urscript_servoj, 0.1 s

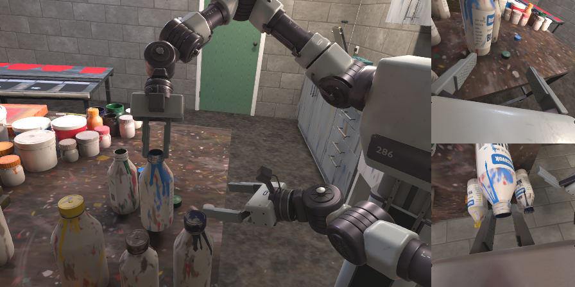R joints -28 131 -1 99 -1 37 -87, 551 -348 208, 37 54 -75, -83 56 0, 31. L joints 72 9 -103 110 -1 -35 76, 430 -261 104, 30 -89 -34, -95 -32 0, 104. Torso joints 749. Camera 792 103 497, -60 -67 -44, -77 64 7
servoj([-0.4922, 2.2783, -0.0113, 1.7359, -0.0143, 0.6491, -1.5257]) # right
rq_move(179) # right
servoj([1.2575, 0.1550, -1.7894, 1.9272, -0.0151, -0.6101, 1.3300]) # left
rq_move(0) # left
set_torso([0.749])

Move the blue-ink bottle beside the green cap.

servoj([-0.4027, 2.2751, -0.1196, 1.8058, 0.0004, 0.7991, -1.7235]) # right
rq_move(212) # right
